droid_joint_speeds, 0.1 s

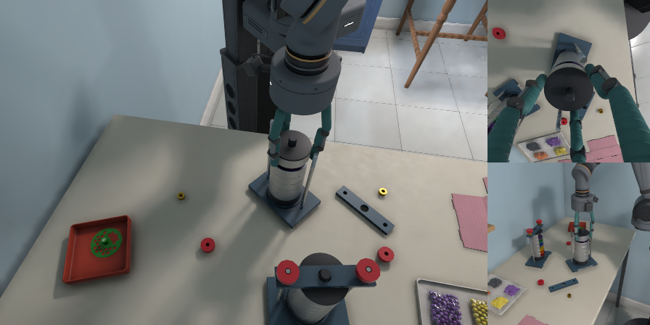R joints 42 -5 11 125 -14 51 -118, 398 -269 189, 0 0 -100, -93 37 0, 74. Torso joints 796. Base. Camera 668 -539 657, -50 30 -81, 54 84 -2

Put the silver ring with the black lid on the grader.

[-0.01, 0.01, 0.07, 0.06, 0.04, -0.15, 0.04, 0.50, 0.000, 0.000, 0.000, 0.00]
